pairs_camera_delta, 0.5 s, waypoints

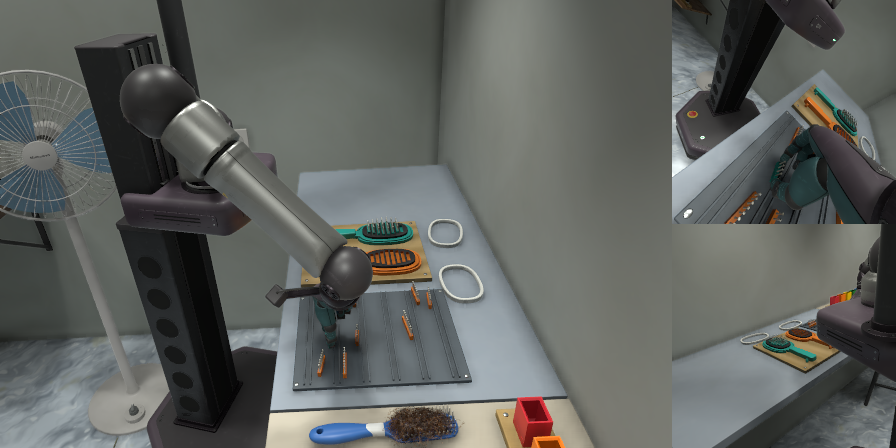R -15 198 911, 6 87 49, -23 -47 85, 14, tips 15 26 124, 15 67 125, 7 43 73, -10 40 65, -21 39 59. Base. Camera 647, -6 -87 -49

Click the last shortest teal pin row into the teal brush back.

position x=+6 y=-46 z=-7 rotation rx=-0.2 ry=+0.6 rz=+0.2 grip=-3 thumb thumb_x=+0 thumb_y=+2 thumb_z=+0 index index_x=+0 index_y=-2 index_z=+0 middle middle_x=+0 middle_y=+0 middle_z=+0 ring ring_x=+0 ring_y=+0 ring_z=-1 little little_x=+0 little_y=+0 little_z=-1 | base forward=+0 left=+1 turn_left=+0.0
